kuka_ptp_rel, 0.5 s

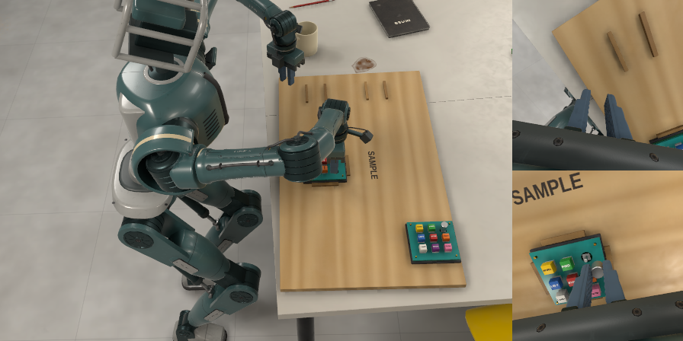R joints 104 13 -117 93 -76 66 -106, 441 -21 76, -1 0 -100, -1 -100 0, 17. L joints 95 81 -100 133 -93 86 -80, 320 311 110, 0 0 -100, 74 -67 0, 22. Torso joints 312. Base. Camera 346 -1206 1450, -7 65 -76, 100 1 -8

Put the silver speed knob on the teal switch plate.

R: PTP_REL {A1 -1.79, A2 -2.45, A3 0.77, A4 -3.41, A5 -0.33, A6 0.54, A7 -0.34}
R: GRIP(0.0)
L: PTP_REL {A1 -0.05, A2 0.03, A3 -0.03, A4 0.01, A5 -0.06, A6 -0.07, A7 -0.02}
